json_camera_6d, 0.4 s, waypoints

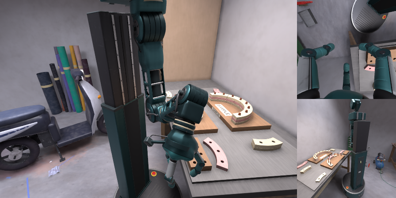R 95 232 458, 4 90 43, 58 -37 72, 72, tips 0 -45 153, 39 23 152, -38 22 152. Base. Camera 573, -5 -90 -43
{"arm": {"position": [0.095, 0.232, 0.458], "rotation": [-0.812, -0.221, 0.540, 0.582, -0.372, 0.723], "gripper": 0.072, "thumb": [0.000, -0.045, 0.153], "index": [0.039, 0.023, 0.152], "middle": [-0.038, 0.022, 0.152]}, "base": [0.000, 0.000, 0.000]}

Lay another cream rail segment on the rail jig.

{"arm": {"position": [0.232, 0.208, 0.493], "rotation": [-0.986, -0.024, 0.162, 0.156, -0.434, 0.887], "gripper": 0.072, "thumb": [0.000, -0.044, 0.153], "index": [0.038, 0.022, 0.152], "middle": [-0.038, 0.022, 0.152]}, "base": [0.000, 0.000, 0.000]}
